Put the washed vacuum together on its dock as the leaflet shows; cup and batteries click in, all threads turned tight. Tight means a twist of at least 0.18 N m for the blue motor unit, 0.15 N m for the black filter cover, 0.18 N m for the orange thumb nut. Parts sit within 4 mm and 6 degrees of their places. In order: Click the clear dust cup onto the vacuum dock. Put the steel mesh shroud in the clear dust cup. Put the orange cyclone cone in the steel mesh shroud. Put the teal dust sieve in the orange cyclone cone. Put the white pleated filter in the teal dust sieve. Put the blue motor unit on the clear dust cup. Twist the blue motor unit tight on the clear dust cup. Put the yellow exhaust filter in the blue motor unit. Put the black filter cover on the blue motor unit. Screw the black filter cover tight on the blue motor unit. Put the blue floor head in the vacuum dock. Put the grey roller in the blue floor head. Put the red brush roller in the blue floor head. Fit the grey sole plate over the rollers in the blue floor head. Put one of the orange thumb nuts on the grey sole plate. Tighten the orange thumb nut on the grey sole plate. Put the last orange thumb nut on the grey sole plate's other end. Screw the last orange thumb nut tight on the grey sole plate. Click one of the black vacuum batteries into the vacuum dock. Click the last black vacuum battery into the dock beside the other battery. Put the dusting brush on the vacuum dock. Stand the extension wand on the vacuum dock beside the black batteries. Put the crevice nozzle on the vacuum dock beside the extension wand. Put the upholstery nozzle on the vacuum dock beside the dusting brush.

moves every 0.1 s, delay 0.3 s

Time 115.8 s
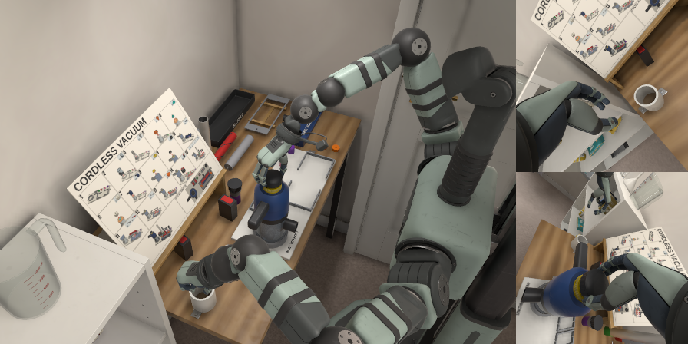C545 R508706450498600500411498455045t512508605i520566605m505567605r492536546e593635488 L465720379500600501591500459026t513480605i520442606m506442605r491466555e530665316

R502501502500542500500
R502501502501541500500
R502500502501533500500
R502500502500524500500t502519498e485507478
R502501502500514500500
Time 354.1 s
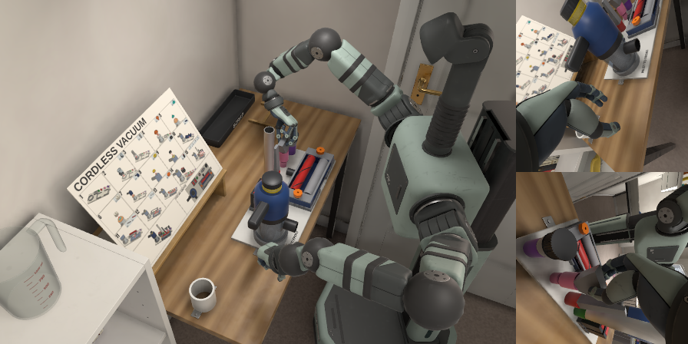C545 R521740524483590460591499459015t513525604i520554605m505553605r492536547e548656531 L509735399500600499551499414042t512488604i519434605m505434605r491466556e570659337

R502501501e502498501
R502502500e502500503
R501503500e500501502
R501504500e499502502
R501507499e497504501
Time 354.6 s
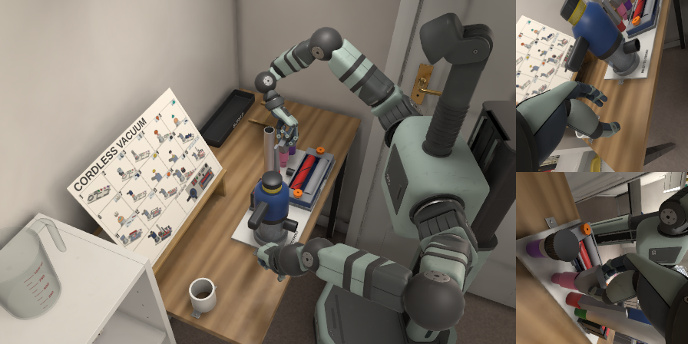C545 R521741525482590461592501460015t513525604i520554605m505553605r492536547e548655530 L509735399500600499551499414042t512488604i519434605m505434605r491466556e570659337

R502509499e497505501
R502507500
hold
hold
R501510501500501500500t503520493i499491498m500491497
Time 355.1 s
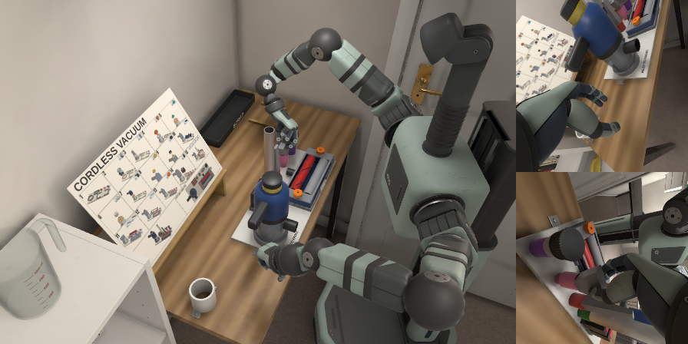C545 R521744524482590461592502460015t512525604i520553605m505553605r492536547e548656530 L509735399500600499551499414042t512488604i519434605m505434605r491466556e570659337

R501518501500502500500t503525489i498488496m500488495
R501521501t504526489
R501520501
R501514501500501500500m499487495
hold
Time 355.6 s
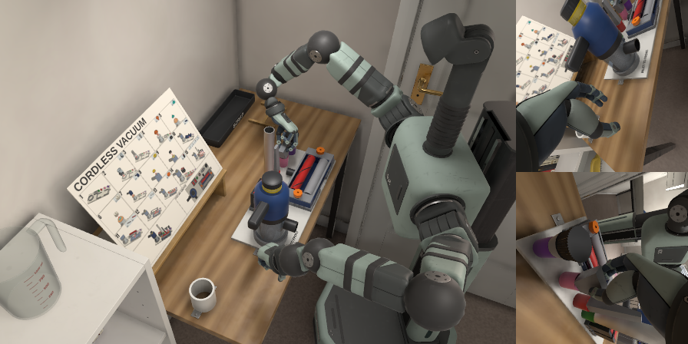C545 R521747524481590461591502459015t512525604i520553605m505553605r492536547e546658530 L509735399500600499551499414042t512488604i519434605m505434605r491466556e570659337

hold
R500504500
R501499500t505521493i499491498m499491497
R501499499500500500500t501507498i500497499m500497498
Rt499499500i500500499m500500499
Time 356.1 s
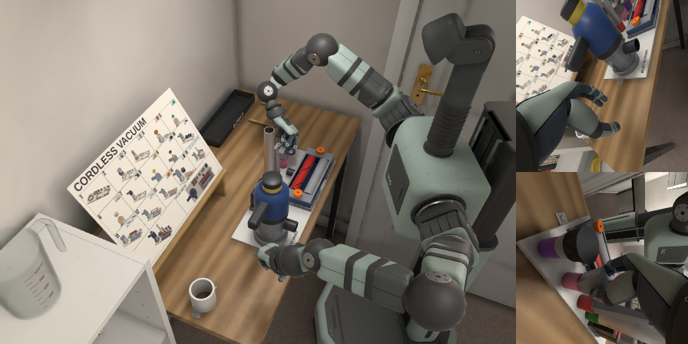C545 R521750525480590461591502458015t509525604i519552604m506552604r492536547e545660530 L509735399500600499551499414042t512488604i519434605m505434605r491466556e570659337

hold
Rt499499500i500501500m499500500
Rm500501500
R501499500t500498499i500503500m500503500
Rt500496499i499504500m500505500
Ri500503500m500503500
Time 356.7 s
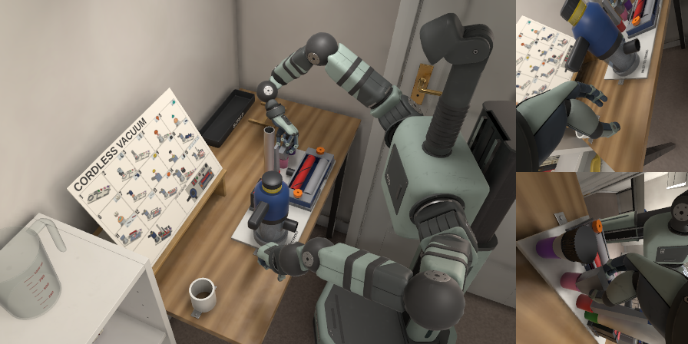C545 R521750525480590461591502458019t509522604i519554604m506554604r492536547e545659529 L509735399500600499551499414042t512488604i519434605m505434605r491466556e570659337

Rt501497501m500503501r500499503
R501498500t502498501i501502501m500503501r500498505
R501491500t503499501i501503501r500498507
R501483500
R502480499r500500504
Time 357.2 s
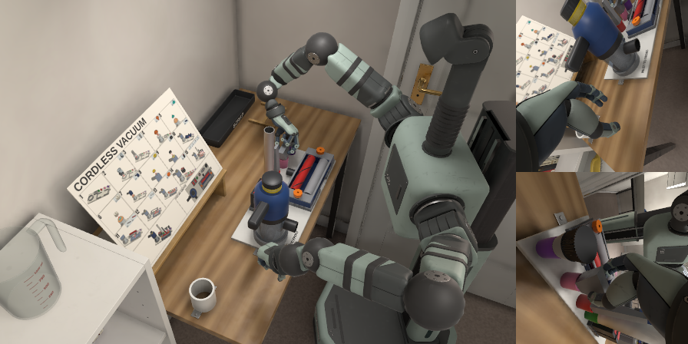C545 R521749525480590461591502458028t510518604i519558604m506559605r492535548e545659529 L509735399500600499551499414042t512488604i519434605m505434605r491466556e570659337

R502481499
R501488500
hold
hold
hold
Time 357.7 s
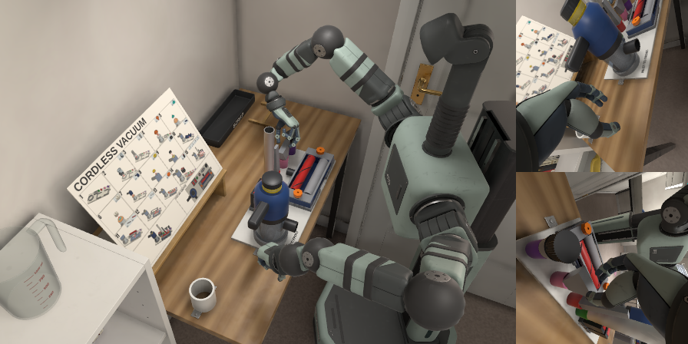C545 R522741525480590461591502458031t512517604i520561605m506561605r492534555e549654530 L509735399500600499551499414042t512488604i519434605m505434605r491466556e570659337

R505491497t501498500i500502500m499502500
R511482495t501495500i500506500m499506500
R522478490t500492500i500509500m500509500
R532477485t500491500i500509500m500509500
R538478483
